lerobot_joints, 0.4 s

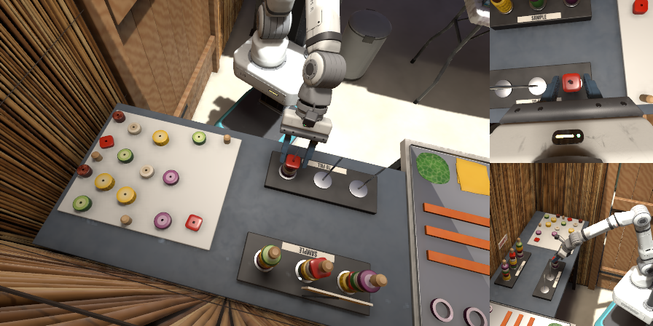R joints -42 15 107 -22 29 -145, 521 366 94, 49 21 -85, 39 -92 0, 47. Torso joints 348. Camera 857 415 665, -39 -22 -89, -60 80 6
{"j1.pos": -42.3, "j2.pos": 15.0, "j3.pos": 106.8, "j4.pos": -21.6, "j5.pos": 29.2, "j6.pos": -144.5, "grip.pos": 43, "t1.pos": 348.4}

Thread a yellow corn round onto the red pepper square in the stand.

{"j1.pos": -42.6, "j2.pos": 10.6, "j3.pos": 107.6, "j4.pos": -19.9, "j5.pos": 32.6, "j6.pos": -146.2, "grip.pos": 43, "t1.pos": 348.5}
